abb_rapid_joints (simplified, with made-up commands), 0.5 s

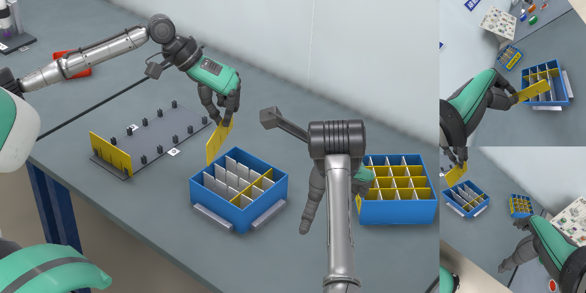R joints 95 70 -69 107 -94 78 -150, 521 -263 1026, -15 11 -98, 98 18 -13, 96, tips 15 -12 123, 21 106 124, 4 106 125, -13 107 122, -28 104 102. L joints 85 25 -59 64 87 -68 -35, 657 65 963, 8 -5 -100, -42 90 -8, 0, tips 15 -40 124, 17 -52 126, 6 -45 63, -10 -42 56, -22 -42 51. Torso joints 214. Base. Camera -129 -658 1739, 57 54 -62, 67 -74 -2
T_ROB_R: MoveAbsJ [95.1,69.5,-68.7,106.7,-93.8,77.5,-150.2], v10, fine, tool0;
T_ROB_R: g_MoveTo 96.0;
T_ROB_R: Set_thumb [14.9,-12.0,123.1];
T_ROB_R: Set_index [21.1,105.7,124.2];
T_ROB_R: Set_middle [4.0,106.3,125.3];
T_ROB_R: Set_ring [-12.5,106.7,121.6];
T_ROB_R: Set_little [-28.1,104.4,102.2];
T_ROB_L: MoveAbsJ [84.7,25.4,-59.4,64.4,87.3,-68.4,-34.6], v10, fine, tool0;
T_ROB_L: g_MoveTo 0.0;
T_ROB_L: Set_thumb [15.0,-39.5,124.1];
T_ROB_L: Set_index [16.8,-51.6,125.5];
T_ROB_L: Set_middle [6.1,-44.9,62.7];
T_ROB_L: Set_ring [-9.7,-42.2,56.0];
T_ROB_L: Set_little [-21.9,-41.7,50.7];
Set_torso [213.7];
Set_base [0.0,0.0,0.0];

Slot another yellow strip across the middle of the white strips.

T_ROB_L: MoveAbsJ [85.9,14.6,-58.0,54.0,92.5,-74.4,-52.0], v150, fine, tool0;
T_ROB_L: Set_thumb [16.1,-48.2,121.2];
T_ROB_L: Set_index [18.3,-42.3,122.1];
T_ROB_L: Set_middle [6.1,-44.9,62.6];
T_ROB_L: Set_ring [-10.6,-42.1,55.7];
T_ROB_L: Set_little [-21.5,-41.7,50.6];
